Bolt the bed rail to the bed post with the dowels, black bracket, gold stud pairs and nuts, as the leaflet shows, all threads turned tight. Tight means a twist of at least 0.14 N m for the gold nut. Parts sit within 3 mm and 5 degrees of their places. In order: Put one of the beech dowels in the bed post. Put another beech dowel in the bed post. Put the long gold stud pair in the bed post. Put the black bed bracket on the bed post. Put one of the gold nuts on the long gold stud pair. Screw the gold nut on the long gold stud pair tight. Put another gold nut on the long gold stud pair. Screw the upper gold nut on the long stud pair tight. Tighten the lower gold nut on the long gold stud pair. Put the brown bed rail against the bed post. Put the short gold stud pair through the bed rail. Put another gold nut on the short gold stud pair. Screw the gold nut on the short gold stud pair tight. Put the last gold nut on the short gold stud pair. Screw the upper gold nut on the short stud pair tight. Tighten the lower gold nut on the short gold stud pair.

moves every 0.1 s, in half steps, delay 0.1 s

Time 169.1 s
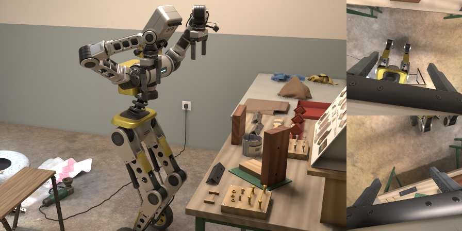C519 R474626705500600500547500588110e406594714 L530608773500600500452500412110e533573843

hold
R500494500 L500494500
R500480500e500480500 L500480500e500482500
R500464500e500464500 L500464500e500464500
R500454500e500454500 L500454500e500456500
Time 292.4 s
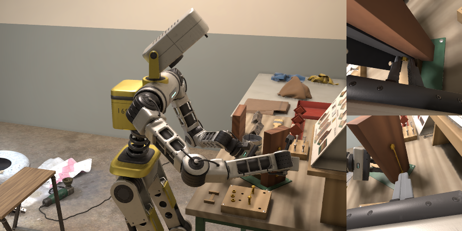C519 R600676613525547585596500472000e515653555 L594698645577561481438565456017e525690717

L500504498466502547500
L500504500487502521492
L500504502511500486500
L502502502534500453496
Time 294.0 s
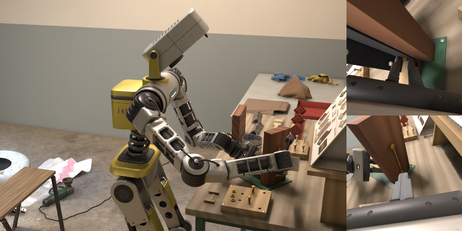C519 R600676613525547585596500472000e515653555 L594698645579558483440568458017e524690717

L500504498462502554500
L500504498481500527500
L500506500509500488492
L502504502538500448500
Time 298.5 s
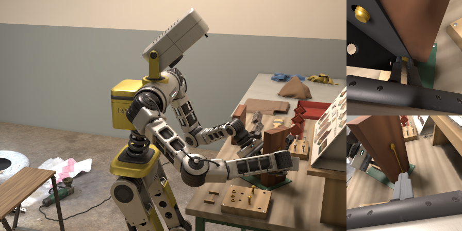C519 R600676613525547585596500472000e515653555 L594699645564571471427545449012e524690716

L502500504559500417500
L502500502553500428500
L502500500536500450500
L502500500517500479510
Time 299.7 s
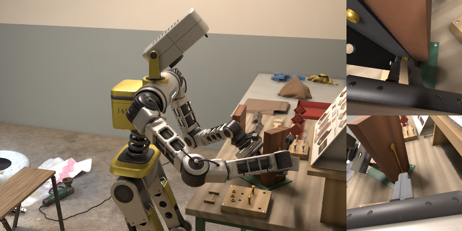C519 R600676613525547585596500472000e515653555 L594698645560574469425539447017e523690714

L502504500509500488492
L502502502536500448500
L500500502540500442500
L500500500523500467496
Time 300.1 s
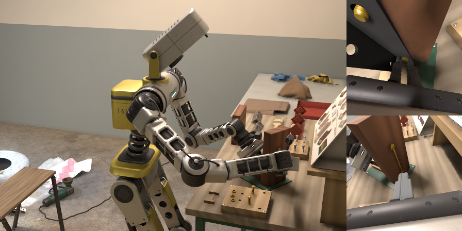C519 R600676613525547585596500472000e515653555 L594699645564571472427545449012e523690715

L500500500506502492496
hold
L500500500500500500500
hold
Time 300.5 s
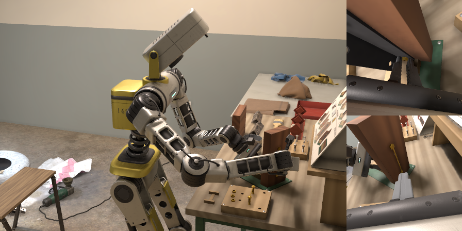C519 R600676613525547585596500472000e515653555 L594699645574564478434560454012e522691716

hold
L502502502521500471500
L502500502542500440500
L502500502551500428500e498500510
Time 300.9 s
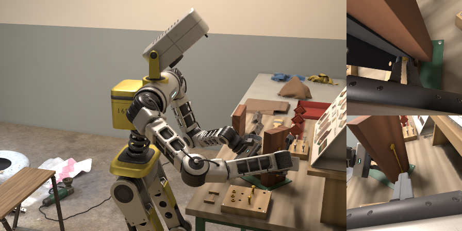C519 R600676613525547585596500472000e515653555 L594699645579559482440568457012e521691716

L500498502549500432500
L500498500532502457500
L500500500508502490510
L498500498481500529505
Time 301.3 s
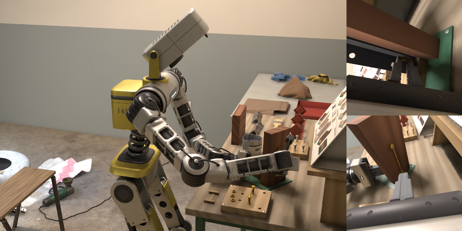C519 R600676613525547585596500472000e515653555 L594698645598521495479596484012e521691717

L496500496462498558500
L494506494447500578500e502500488
L496500496440500587500
L498500498443500582500
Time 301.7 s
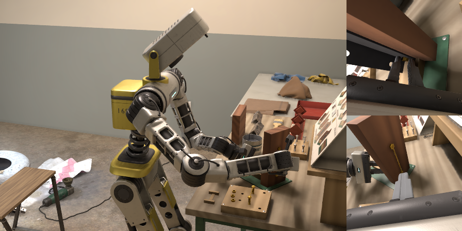C519 R600676613525547585596500472000e515653555 L594698645585552486447576462017e521691716

L500502500453502570500
L500502500470502541500
L500504500491500512492
L500504500517500477500
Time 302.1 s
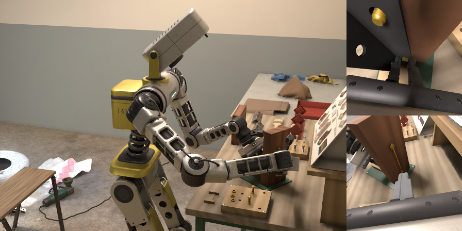C519 R600676613525547585596500472000e515653555 L594698645552577463421527445017e524690714

L502504502538500446500
L504504504553500426496
L504502504560500413496
L504502502559500417500
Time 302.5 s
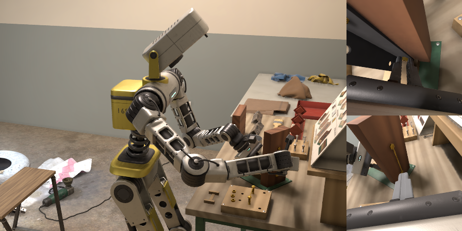C519 R600676613525547585596500472000e515653555 L594698645576562479436563455012e521691715

L502500502551500430500
L502500502532500457500
L502500500513502485510
L500500500489500520505
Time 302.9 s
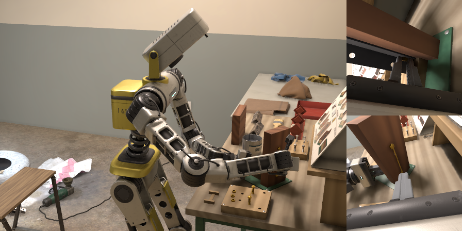C519 R600676613525547585596500472000e515653555 L594698645598522495478596483012e520691717

L498500498466500551500e500500494
L496502496449500574500
L496500496442500586500
L498500498443500582500
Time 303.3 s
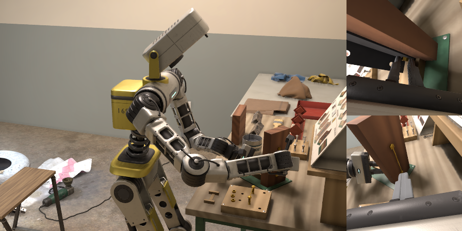C519 R600676613525547585596500472000e515653555 L594698645586549487450579464017e520691716

L500502498449500572500
L498504498466500549500
L498506500487502521492
L502504500511502484500
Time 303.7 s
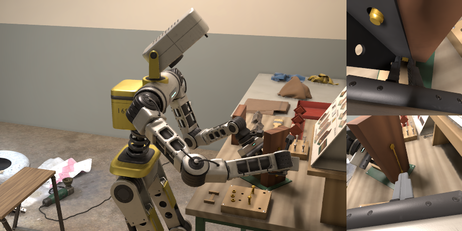C519 R600676613525547585596500472000e515653555 L594698645553577464422528444017e523690712

L502502502534500451500
L504502502551498428500
L504502504559500415500
L504500502559502417496
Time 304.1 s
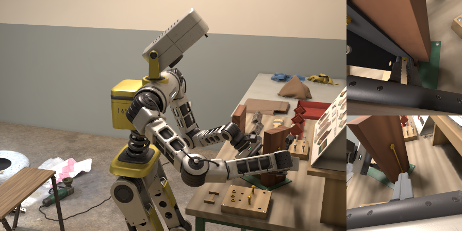C519 R600676613525547585596500472000e515653555 L594699645574564479435560454012e520691714

L502500502553500426500e504498512
L502500500536500448500
L500500500517502479510
L500500500493500514505
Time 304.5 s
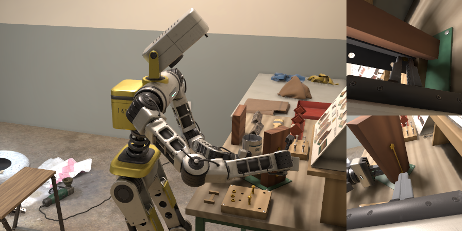C519 R600676613525547585596500472000e515653555 L594698645597522495478596483012e520691716

L496506498470500547500
L496502496451500572500
L494500496442500586500
L498500498441500585500
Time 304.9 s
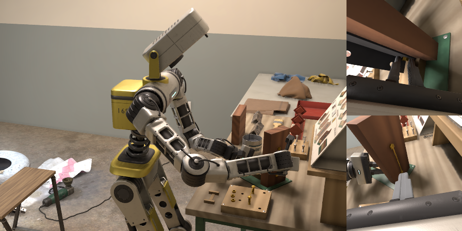C519 R600676613525547585596500472000e515653555 L594698645588547488452581466017e519692715

L500502498447500574500
L500502498462502554500
L500504498483502527500
L500506500509500488492
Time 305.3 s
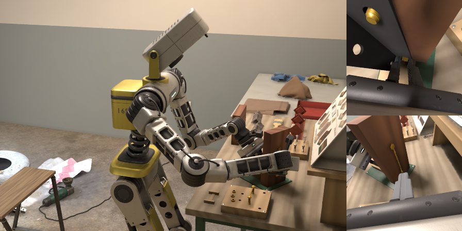C519 R600676613525547585596500472000e515653555 L594698645554576464422529445017e522691711

L502504502536498448500
L502500502540500442500
L500500500523502467496
L500500500508502490496
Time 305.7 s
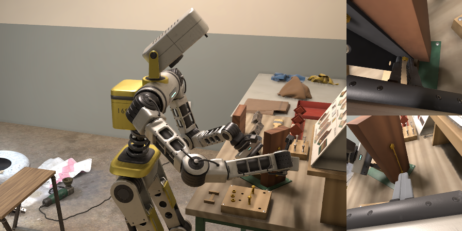C519 R600676613525547585596500472000e515653555 L594699645571566477432556452012e520692713

L500500500500500500500
hold
hold
hold
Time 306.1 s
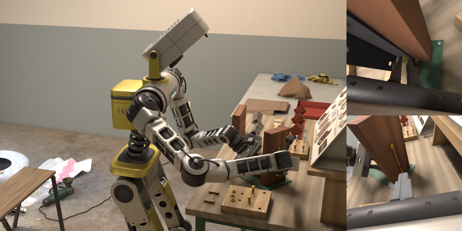C519 R600676613525547585596500472000e515653555 L594699645574564478435560454012e519692714

L502500502521500469500
L502500502544500440500
L502500502551500428500e499500514
L502498502547500432500
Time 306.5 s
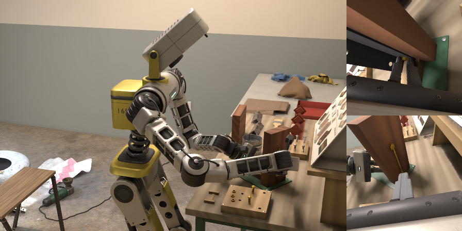C519 R600676613525547585596500472000e515653555 L594698645589543490456584468012e518692715

L500498500530502459500
L500500500508500492510
L498500498483500529505
L494500496462500558500
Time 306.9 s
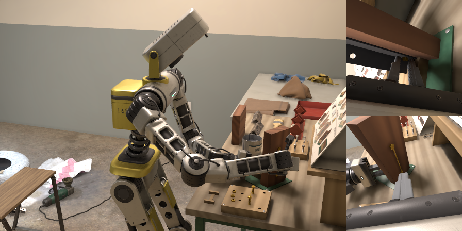C519 R600676613525547585596500472000e515653555 L595697645597523495476595482020e519692716

L496500496447500576500e501500486
L498500498440500587500
L500500498443500582500
L498502498453500570500
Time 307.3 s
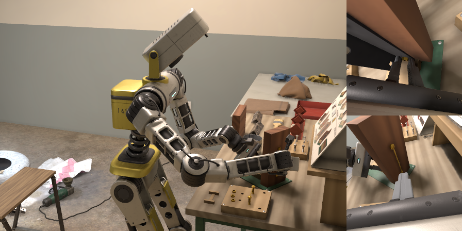C519 R600676613525547585596500472000e515653555 L594698645570567476432554451017e519692713

L500504498470500541500
L500504500491500512492
L500504500517500477500
L502504502538500446500
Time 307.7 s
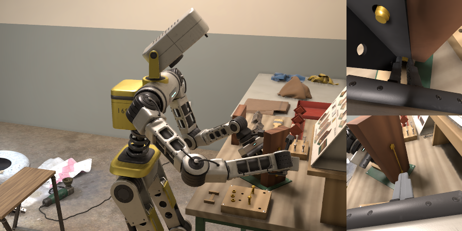C519 R600676613525547585596500472000e515653555 L594699645554576464422529445012e521691711

L504504504553500426496
L504502504561500415496
L504500504559500417500
L502500502551502430500
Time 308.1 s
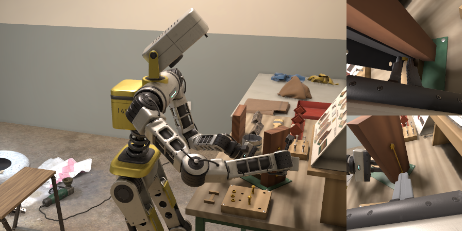C519 R600676612525547585596500472000e515653555 L594698645589544489455583467012e518692714

L502500502532502457500
L502500500511500486510
L500500500487500521505
L496506498466500553500e500502492
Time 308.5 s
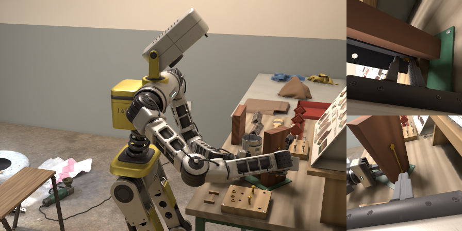C519 R600676613525547585596500472000e515653555 L594697645597522495478596483020e517692716

L496500498451500574500
L496500496442500587500
L498500496441500583500
L500502498449500572500
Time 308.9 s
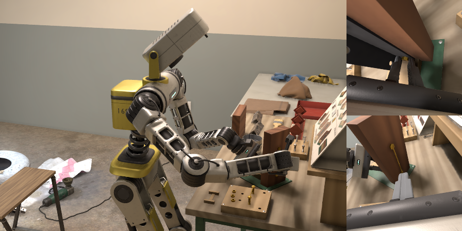C519 R600676613525547585596500472000e515653555 L594698645572565478433558452017e518692713

L500504500466502549500
L500504498487502521492
L502504500511500484500
L502504502534500451500
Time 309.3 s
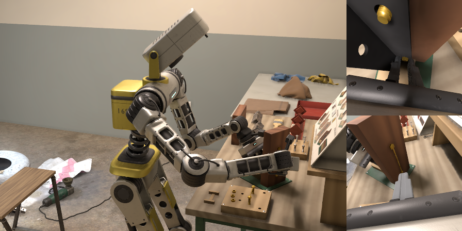C519 R600676613525547585596500472000e515653555 L594699644553577463421528445012e521691710

L504502504551500428500
L504502504559498415500
L504500504559500417496
L502500502553500426500e503498516
